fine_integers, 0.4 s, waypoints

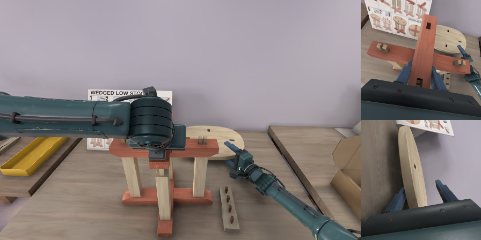R 650 -347 61, 97 25 -6, 6 1 100, 74. L 475 -50 290, 66 -13 -74, -22 -97 -3, 44. Base. Camera 118 -19 579, 84 -19 -51, -22 -98 0
65012,-34731,6109,11148,14422,13611,7383,47529,-5019,29022,28683,-3442,11020,4379,0,0,0

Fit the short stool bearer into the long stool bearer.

66697,-34259,6029,11174,14439,13574,7383,47519,-5223,28295,28723,-3459,11015,3383,17,8,-4
